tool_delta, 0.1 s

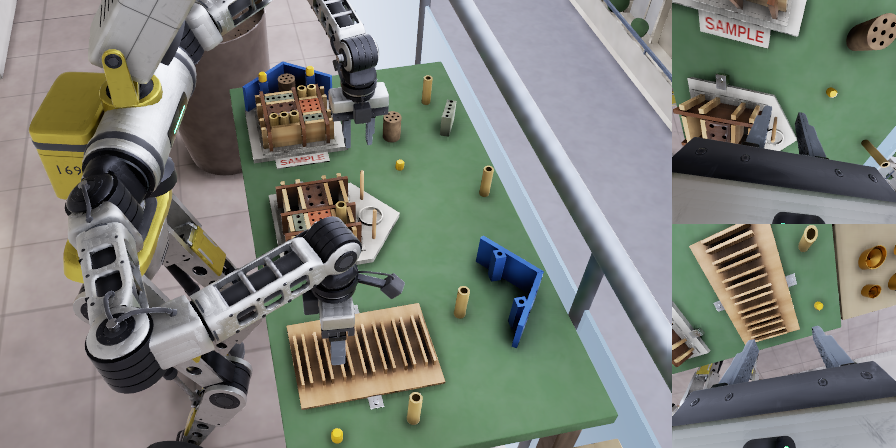R -16 940 625, 0 100 0, 11 0 -99, 76. L 30 991 1133, 0 100 -1, 98 0 19, 34. Base. Camera 1112, -1 74 67, 100 2 0

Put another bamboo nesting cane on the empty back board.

R500500500500500500500 L544542499500501500500 B500500500
